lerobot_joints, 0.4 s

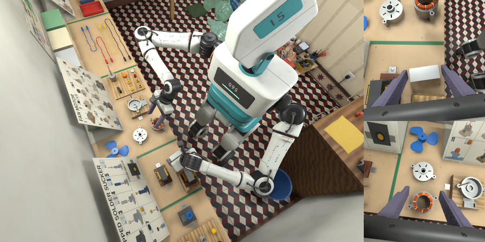R joints 85 54 -93 134 -123 89 95, 426 -217 930, 42 -11 -90, -25 -97 0, 76. L joints 56 25 -65 94 -106 79 -35, 454 1 852, -3 -42 -91, -100 8 0, 85. Torso joints 376. Camera 647 179 1887, -31 -27 -91, -74 67 6
{"right_j1.pos": 85.0, "right_j2.pos": 54.2, "right_j3.pos": -93.1, "right_j4.pos": 134.2, "right_j5.pos": -122.8, "right_j6.pos": 89.3, "right_j7.pos": 95.4, "right_grip.pos": 59, "left_j1.pos": 55.7, "left_j2.pos": 25.1, "left_j3.pos": -64.7, "left_j4.pos": 93.8, "left_j5.pos": -106.3, "left_j6.pos": 79.3, "left_j7.pos": -35.5, "left_grip.pos": 66, "t1.pos": 375.7}

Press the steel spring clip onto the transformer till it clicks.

{"right_j1.pos": 84.9, "right_j2.pos": 54.2, "right_j3.pos": -93.1, "right_j4.pos": 134.2, "right_j5.pos": -122.9, "right_j6.pos": 89.3, "right_j7.pos": 95.4, "right_grip.pos": 59, "left_j1.pos": 56.2, "left_j2.pos": 25.1, "left_j3.pos": -64.4, "left_j4.pos": 94.3, "left_j5.pos": -106.0, "left_j6.pos": 79.8, "left_j7.pos": -34.7, "left_grip.pos": 46, "t1.pos": 375.8}
